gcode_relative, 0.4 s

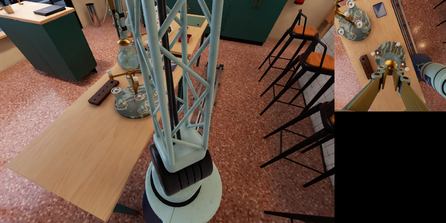R 460 -410 461, 0 0 -100, -89 46 0, 18. Base. Camera 9 140 727, 24 -58 -78, -93 -38 0

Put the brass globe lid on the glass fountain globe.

G91 G1 X-0.2 Y0.1 Z-9.2 A0.0 B0.0 C0.0 S8.9
